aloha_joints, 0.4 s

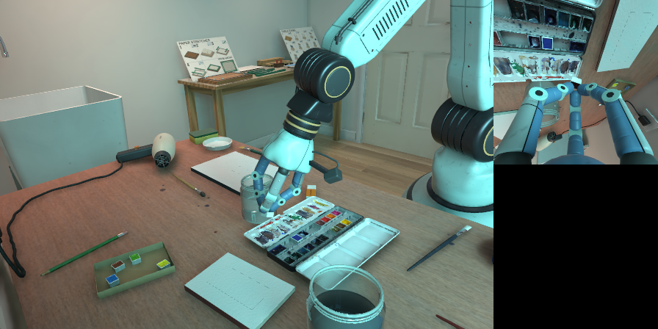R joints 21 -4 124 -7 24 6, 411 -185 86, 31 -26 -91, 88 -29 38, 3, tips 0 -12 146, 7 7 146, -6 2 144. Torso joints 61. Base. Camera 784 232 409, -57 -72 -39, -76 65 -7
[0.370, -0.063, 2.168, -0.130, 0.425, 0.113, 0.02, 0.000, -0.012, 0.146, 0.007, 0.007, 0.146, -0.006, 0.002, 0.144, 0.061, 0.000, 0.000, 0.000]

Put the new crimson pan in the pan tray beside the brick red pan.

[0.273, -0.083, 2.199, -0.312, 0.691, 0.265, 0.00, 0.000, -0.008, 0.145, 0.004, 0.003, 0.143, -0.005, 0.002, 0.143, 0.061, 0.000, 0.000, 0.000]
